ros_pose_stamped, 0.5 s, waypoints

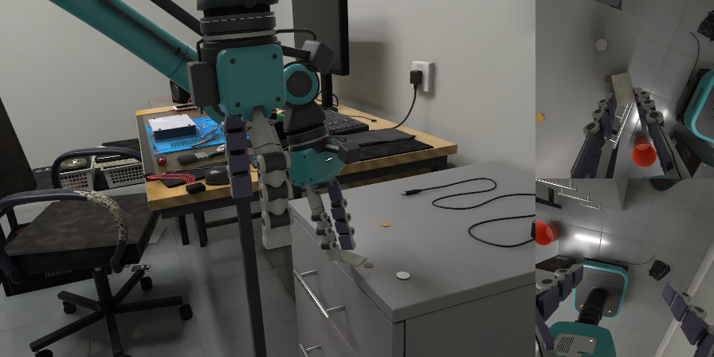R 555 -127 926, 0 0 -100, 0 -100 0, 116. L 730 76 761, 15 -23 -96, -84 -55 0, 29. Camera 462 -525 1108, 24 91 -33, 95 -29 -9
right_pose: {position: {x: 0.5555, y: -0.1266, z: 0.9259}, orientation: {x: 1.000, y: 0.000, z: -0.001, w: 0.000}}
right_gripper: {position: 0.1160}
left_pose: {position: {x: 0.7297, y: 0.0757, z: 0.7615}, orientation: {x: 0.871, y: -0.472, z: 0.121, w: 0.065}}
left_gripper: {position: 0.0291}

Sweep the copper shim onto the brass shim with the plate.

right_pose: {position: {x: 0.5553, y: -0.1268, z: 0.9260}, orientation: {x: 1.000, y: 0.000, z: 0.000, w: 0.000}}
left_pose: {position: {x: 0.7222, y: 0.0639, z: 0.7559}, orientation: {x: 0.846, y: -0.516, z: 0.117, w: 0.071}}
left_gripper: {position: 0.0232}
